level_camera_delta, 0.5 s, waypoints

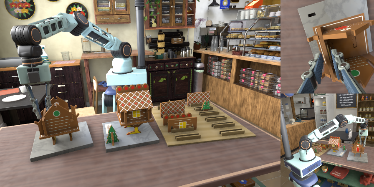R -380 273 643, 0 100 0, 92 0 39, 22. Base. Camera 427, -1 31 95, 100 4 0

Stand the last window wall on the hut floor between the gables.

R540430500500490500500 B500501500
